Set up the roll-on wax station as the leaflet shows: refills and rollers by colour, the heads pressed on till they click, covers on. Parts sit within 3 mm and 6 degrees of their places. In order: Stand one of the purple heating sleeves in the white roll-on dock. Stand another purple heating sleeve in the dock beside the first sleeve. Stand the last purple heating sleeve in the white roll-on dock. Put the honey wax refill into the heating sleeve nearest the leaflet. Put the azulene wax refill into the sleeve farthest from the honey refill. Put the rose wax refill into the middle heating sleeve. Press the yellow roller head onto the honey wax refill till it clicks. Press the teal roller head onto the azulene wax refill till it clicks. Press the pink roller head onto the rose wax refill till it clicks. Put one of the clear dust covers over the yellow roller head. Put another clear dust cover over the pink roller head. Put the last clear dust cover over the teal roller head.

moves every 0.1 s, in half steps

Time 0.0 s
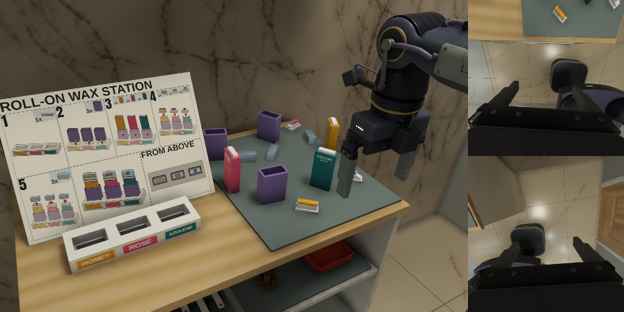C532 R687588474500600500591500542110e722532404 L558592376500600500591500542110e595533307

R502498498 L502498498
B500502497
B500507488
L500500498 B501513475
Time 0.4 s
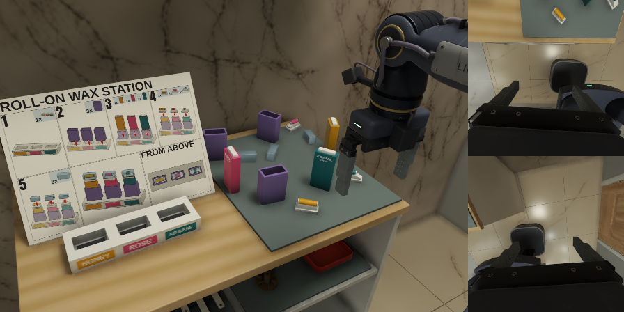C532 R689588472500600500592500540110e722532403 L558592378500600500592500540110e594533307

B502520463
B502527452
B502532442
B503537433
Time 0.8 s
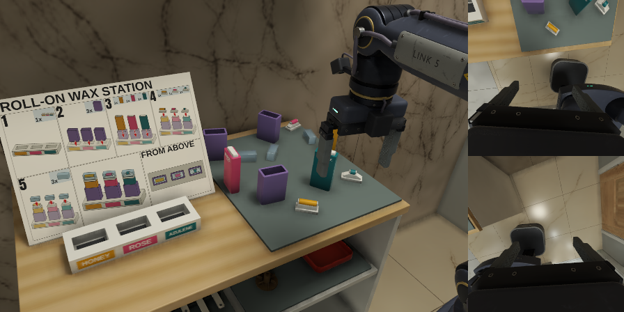C532 R696588464500600500597500525110e719532391 L552592389500600500597500526110e579533314

B504540427
B505542424
R500500500 B505544420
B505544420
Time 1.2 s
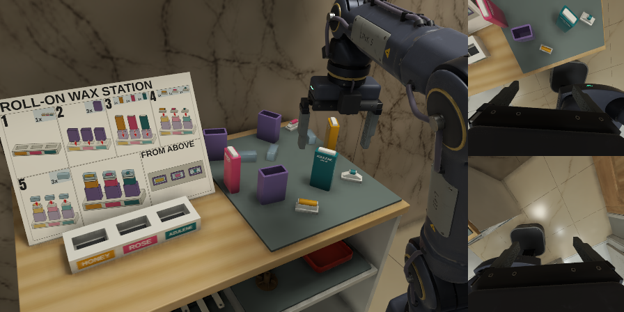C532 R705588449500600500600500503110e712532373 L548592408500600500600500503110e558533328

B504542423
B504540427
B503538431
B503534438
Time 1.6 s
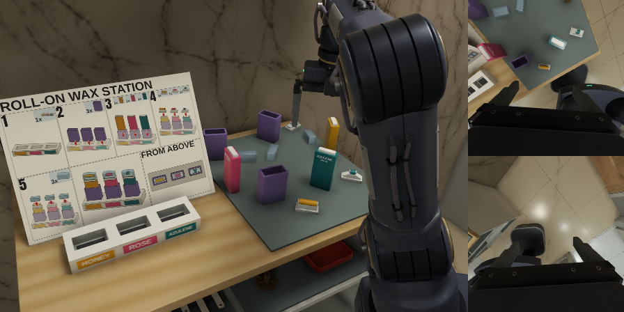C532 R709588433500600500598500482110e700532358 L548592426500600500598500482110e541533347

B502528449
B502522460
B501515473
B501508484
